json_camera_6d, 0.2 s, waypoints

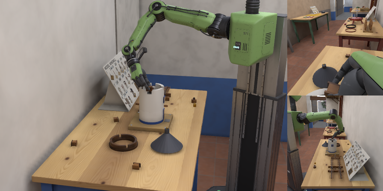R 25 -44 1945, 57 80 17, -19 34 -92, 11, tips 16 29 124, 16 64 125, 7 45 63, -10 43 56. Base. Camera 1643, 0 -94 -34
{"arm": {"position": [0.025, -0.044, 1.945], "rotation": [0.798, -0.492, -0.349, -0.195, 0.337, -0.921], "gripper": 0.011, "thumb": [0.016, 0.029, 0.124], "index": [0.016, 0.064, 0.125], "middle": [0.007, 0.045, 0.063], "ring": [-0.010, 0.043, 0.056]}, "base": [0.000, 0.000, 0.000]}

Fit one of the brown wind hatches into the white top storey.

{"arm": {"position": [0.026, -0.043, 1.946], "rotation": [0.804, -0.482, -0.349, -0.195, 0.340, -0.920], "gripper": 0.000, "thumb": [0.017, 0.041, 0.121], "index": [0.017, 0.054, 0.122], "middle": [0.007, 0.045, 0.063], "ring": [-0.010, 0.043, 0.056]}, "base": [0.000, 0.000, 0.000]}
